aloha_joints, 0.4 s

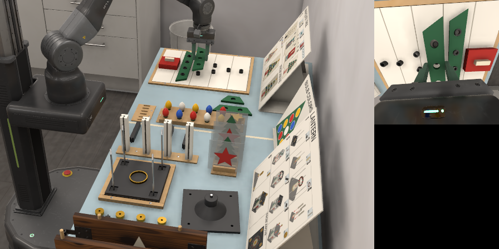R joints -44 49 75 0 56 131, 511 341 67, 0 0 -100, -100 -4 0, 41. Torso joints 433. Base. Camera 760 -1529 1041, -13 81 -57, 98 17 2
[-0.762, 0.851, 1.314, 0.002, 0.978, 2.294, 0.37, 0.433, 0.000, 0.000, 0.000]

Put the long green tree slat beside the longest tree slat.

[-0.770, 0.885, 1.308, 0.000, 0.944, 2.343, 0.28, 0.433, 0.000, 0.000, 0.000]
